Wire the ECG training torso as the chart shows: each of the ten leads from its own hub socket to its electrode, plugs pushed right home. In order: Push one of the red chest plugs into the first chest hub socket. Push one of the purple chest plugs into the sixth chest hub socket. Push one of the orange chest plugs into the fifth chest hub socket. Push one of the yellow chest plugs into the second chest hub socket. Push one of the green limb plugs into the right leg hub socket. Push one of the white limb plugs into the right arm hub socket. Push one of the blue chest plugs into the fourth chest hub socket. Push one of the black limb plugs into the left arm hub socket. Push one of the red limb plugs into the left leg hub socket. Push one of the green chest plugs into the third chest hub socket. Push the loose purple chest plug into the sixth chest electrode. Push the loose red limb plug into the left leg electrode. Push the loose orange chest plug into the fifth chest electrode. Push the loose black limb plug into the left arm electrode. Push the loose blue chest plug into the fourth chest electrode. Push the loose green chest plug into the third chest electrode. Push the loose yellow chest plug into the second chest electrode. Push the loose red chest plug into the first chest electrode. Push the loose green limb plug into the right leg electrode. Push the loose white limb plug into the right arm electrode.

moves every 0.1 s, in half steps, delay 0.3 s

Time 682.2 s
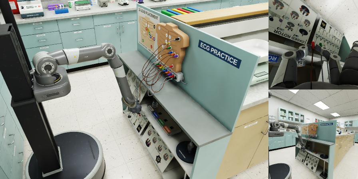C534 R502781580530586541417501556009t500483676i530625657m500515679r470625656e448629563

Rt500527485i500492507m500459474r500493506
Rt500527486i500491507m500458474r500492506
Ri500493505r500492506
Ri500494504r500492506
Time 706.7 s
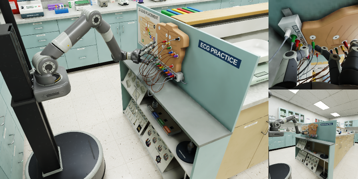C534 R530660599599504488502403478005t500485675i530623658m500514678r470624658e430575563

R503500501
R505500502499500498500
R508502503
R507502505501500497500
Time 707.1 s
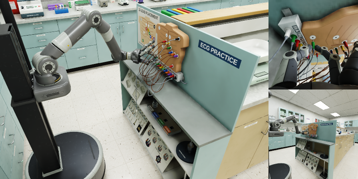C534 R531660599599504488502403478005t500485675i530626655m500514678r470624657e430575563

R507500505
R509498504
R511498503
R511500503
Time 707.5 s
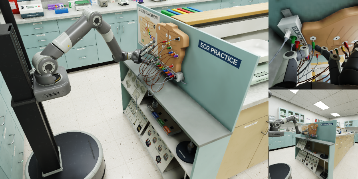C534 R532661600599503488500403478005t500485675i530626655m500514678r470625657e431577564

R508500503
hold
hold
hold
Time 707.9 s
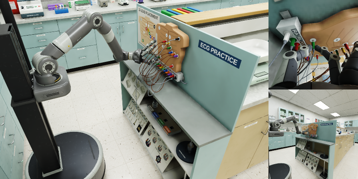C534 R534661601599503488500403478005t500485675i530626655m500514678r470625657e432577564

R506500503
R511500503
R514500504
R514498506
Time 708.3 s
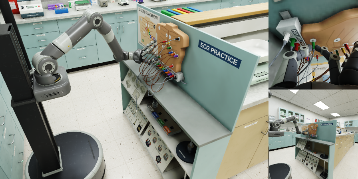C534 R534660601599503488500403478005t500485675i530626655m500514678r470625657e432578564

R515500508
R518500509
R519500506
hold
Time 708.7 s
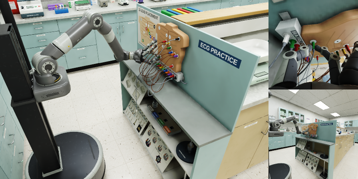C534 R536661602599503488500403478005t500486675i530626655m500514678r470625657e432579565

hold
hold
R511500503t500513494m500477489r500501499
R508500503t500501500m500499500r500501500
R505498502t500498500m500501500
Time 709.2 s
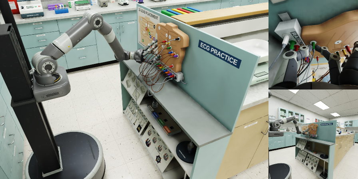C534 R536661602599503488500403478005t500486675i530626655m500514678r470625657e432579565

R501498502t500497500m500501500
R483498502t500496500m500502500r500500501
R459498504t500494500m500505499
R431500507496498500500t500494500i500499501m500505499r500500501
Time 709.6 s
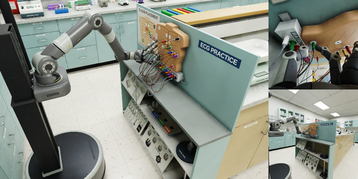C534 R536661602599503488500403478010t500484675i530626655m500517678r470625657e432579565

R410502509492496502500t500495501m500503500
R398504513488496502500e465476516
R395510515483494502500i500499501
R397516515480492501500
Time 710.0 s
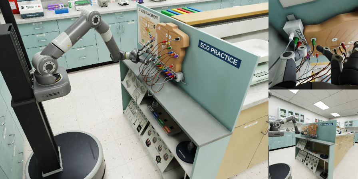C534 R522661604600503491501402481020t500478675i530626656m500521678r470624658e427574567

R399522515479488502500
R413528510474484502500
R429534506471480501500e486508516
R441540504471478501500
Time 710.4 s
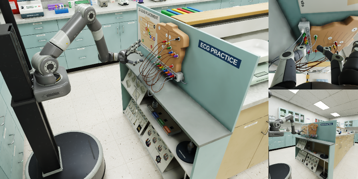C534 R499664607600504498504400495022t500477676i530625657m500522678r470625657e418570572

R449540502472476503500
R452538503472476503500
R452540503474476502500
R454540504474476502500
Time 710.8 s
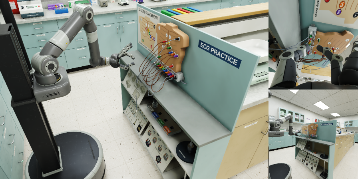C534 R485672608599507514505402517022t500477676i530625657m500522678r470625657e416572574

R456538503472476503500
R455536501471476501500
R455538501474476502500e503512505
R459540504472476503500e506512503
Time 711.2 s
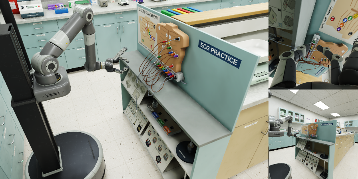C534 R475681610595513529501408538022t500477676i530625657m500522678r470625657e415574577

R465542502472476503500
R474542502474476502500
R483544502472476503500
R491546500472476503500
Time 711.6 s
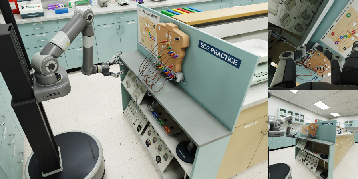C534 R465691611587523544492419559022t500477676i530625657m500522678r470625657e416577579

R497546499472476503500
R503546501472476503500
R505544502472476503500
R504544500472476503500
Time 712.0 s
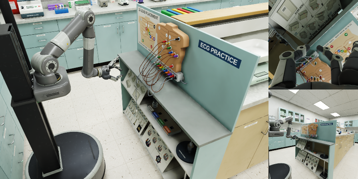C534 R463701611579533552482432571022t500477676i530625657m500522678r470625657e417579579

R503544501472476503500
R503544501472478503500
R505544502472478503500
R505544502472476503500
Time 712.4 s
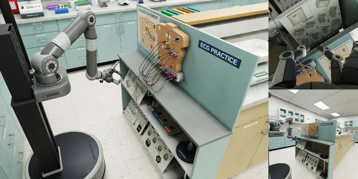C534 R464711612568546557469448579022t500477676i530625657m500522678r470625657e418581580

R505544502471476504500
R503544501471478504500
R504544503472478503500
R504544503472476503500
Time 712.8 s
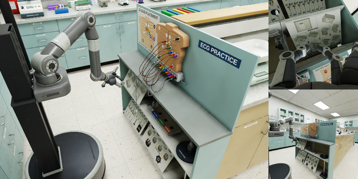C534 R465723612556561557453467582022t500477676i530625657m500522678r470625657e417583582

R505544502472476503500
R506548503472478503500
R506552503472478503500
R511562503474476502500
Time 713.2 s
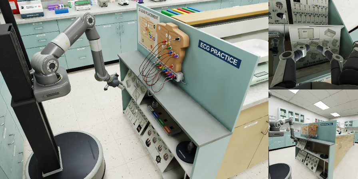C534 R465732613546572553440481578022t500477676i530625657m500522678r470625657e415586585

R516574501476474501500
R522584500479474500500
R524586499484478499500
R521570498488482499500
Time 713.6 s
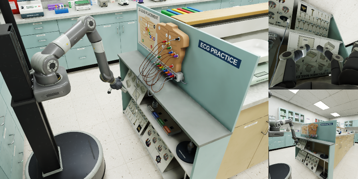C534 R468747613536582545426495567022t500477676i530625657m500522678r470625657e416595588

R514548497493488499500
R506524499497494499500
hold
hold
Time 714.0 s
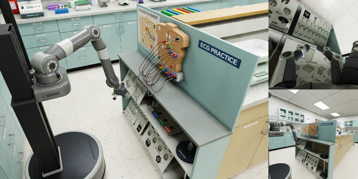C534 R472762613530586542417502556022t500477676i530625657m500522678r470625657e421609589

hold
hold
R509508486
R517520468
R528532449498500501500
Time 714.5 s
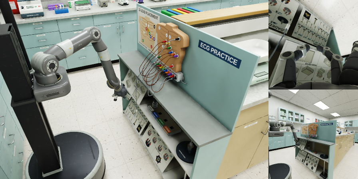C534 R472763613530586542417502555022t500477676i530625657m500522678r470625657e421610589

R535540437
R541546428
R542548426
R539544432
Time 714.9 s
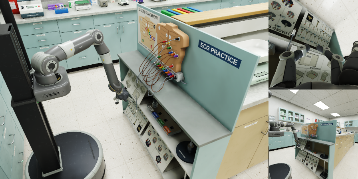C534 R478770603530586541417503556022t500477676i530625657m500522678r470625657e428616585

R534536448
R531526477
R530516505
R526510520
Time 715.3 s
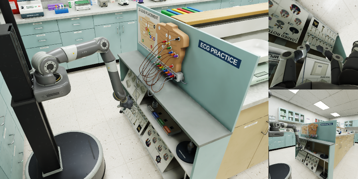C534 R487780588530586541417502555022t500477676i530625657m500522678r470625657e438627576

R523506526
R518506526
R517504523
R512502514
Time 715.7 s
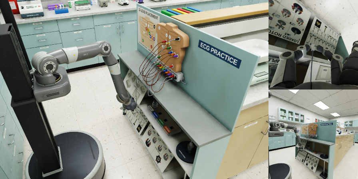C534 R493782591530586541417502555022t500477676i530625657m500522678r470625657e439630574

hold
hold
hold
hold
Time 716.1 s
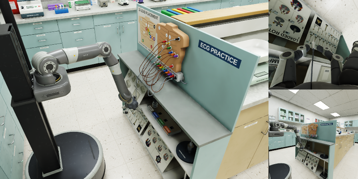C534 R495783595530586541417502556022t500477676i530625657m500522678r470625657e439632574

R497500499500502500500t500505500m500495500
R495500498
Rt500505500m500495500
Rt500505500m500495500
Rt500505500m500495500
Rt500505500m500495500
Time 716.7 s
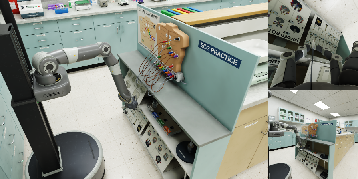C534 R494783594530586541417502556014t500480676i530625657m500518678r470625657e439631575

Rt500505498i500499501m500491497r500499501
Rt500515492i500494506m500475487r500494505
Rt500525486i500493506m500462476r500493506
Rt500527485i500492506m500460474r500492506
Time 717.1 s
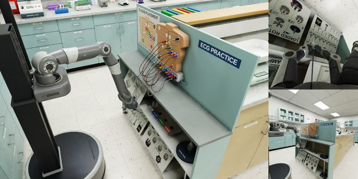C534 R494783594530586541417502556008t500484677i530625657m500515679r470625657e439631575

Rt500527486i500492506m500459475r500492506
Ri500492506r500492506
Ri500492505r500492505
Ri500492505r500492505
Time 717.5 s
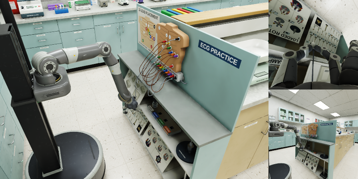C534 R494783594530586541417502556004t500485675i530615664m500513677r470615664e439631575

R499498498i500492505r500492505
R490492485i500492505r500492505
R478480471501500502500i500492504r500492504
R461458469505506502500r500493503
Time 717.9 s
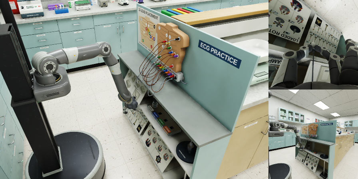C534 R494783594530586541417502556004t500485675i530607670m500513677r470607670e439631575

R451438476511514499500
R447422498515522499500i500496501r500496502
R448414521518528500500
R449412531520532499500
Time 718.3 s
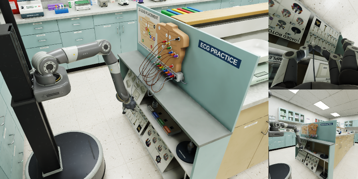C534 R488776589531585542420500559004t500485675i530598675m500513677r470597675e438622575

R451412535520532499500
R457414534520530499500
R462416531521530498500
R471422527522530500500
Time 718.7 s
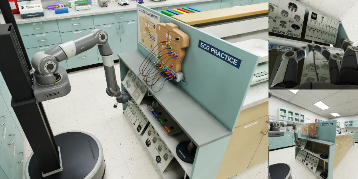C534 R477757593542579545434492575004t500485675i530594676m500513677r470594676e432604578

R480428522524528499500
R487434518526528498500
R490436516526528498500
R492436515524528499500
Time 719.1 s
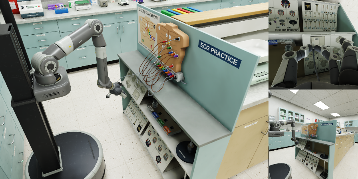C534 R470739599553571546453479586004t500485675i530594676m500513677r470594677e427590578

R494438514524528499500
R495438516526528498500
R495438516526528498500
R493438517526526498500
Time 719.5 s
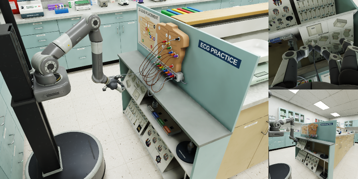C534 R468724602564562546472463589004t500485675i530594676m500513677r470594677e424582575

R492438515526526498500
R494438514524528499500
R495438516524528499500
R495436516526528498500
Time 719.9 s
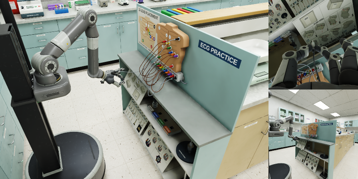C534 R467710606573553543489446584004t500485675i530594676m500513677r470594677e419574574

R497434515525528496500
R502428512525528496500
R508422511527526495500
R517414507528524492500
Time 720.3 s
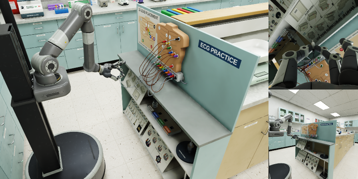C534 R466696608582545535506431572004t500485675i530594676m500513677r470594677e412566572

R522406504527522491500
R528402501528522490500
R530402500528522490500e477462465
R532404501528522490500
